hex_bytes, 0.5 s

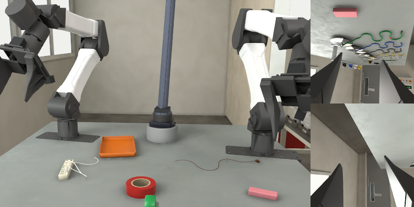R -360 137 761, -24 72 -65, 97 15 -18, 75. L 276 185 573, -38 69 -62, 80 -9 -59, 69. Camera 1160, 0 20 98, 100 -1 0

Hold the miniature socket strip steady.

8038C884179D852A006387045B78C48D883B8D4449
